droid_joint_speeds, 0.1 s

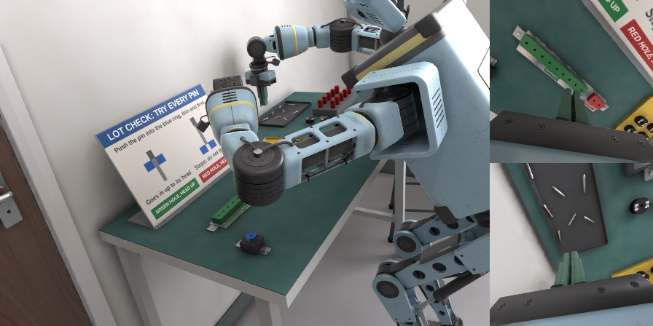R joints 136 14 -104 50 106 -89 129, 677 -155 90, 1 0 -100, -100 9 -1, 3. L joints 113 66 -64 118 94 -107 81, 445 333 96, -1 1 -100, 49 -87 -1, 3. Torso joints 301. Base. Camera -161 1093 575, 56 -71 -44, -82 -55 -16

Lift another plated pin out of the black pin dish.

[0.00, 0.00, 0.00, 0.00, 0.00, 0.00, -0.01, 1.00, -0.18, -0.02, -0.09, 0.10, -0.26, 0.18, 0.12, 1.00, 0.000, 0.000, 0.000, 0.00]
